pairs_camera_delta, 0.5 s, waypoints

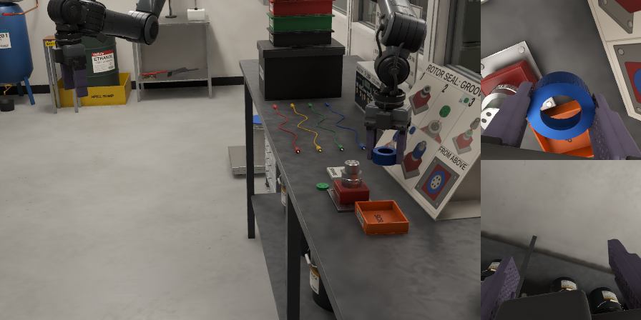R -448 -194 1578, 3 93 36, -56 -29 78, 94. L 338 -10 1354, 2 93 36, 88 15 -45, 57. Base. Camera 602, -2 -93 -36

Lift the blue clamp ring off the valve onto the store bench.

R: position x=-1 y=+0 z=+0 rotation rx=+0.1 ry=+0.0 rz=+0.1 | L: position x=+13 y=+84 z=+35 rotation rx=+1.0 ry=+31.8 rz=+12.2 grip=-10 | base forward=+0 left=+0 turn_left=+0.0
